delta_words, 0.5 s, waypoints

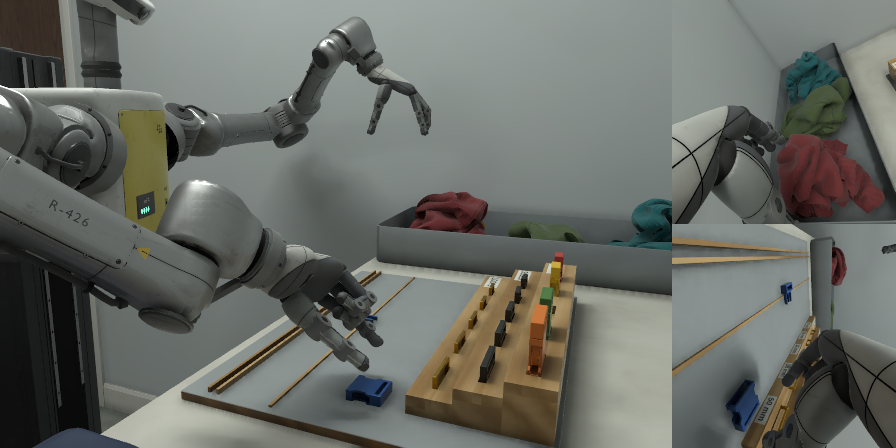R 31 262 599, 69 68 -24, 31 2 95, 36, tips 13 15 134, 16 87 135, 7 47 80, -11 44 71. L 142 35 1307, 0 100 0, -100 0 3, 104, tips 9 10 133, 25 -112 135, 6 -113 135, -11 -113 131. Base. Camera 329, 0 19 98, 100 0 0

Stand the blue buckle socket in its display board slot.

R left 6 down 19 near 2 tipaway 5 cw 8 tipleft 1 open 1t501500499i501500500m500500500r500500500 L right 0
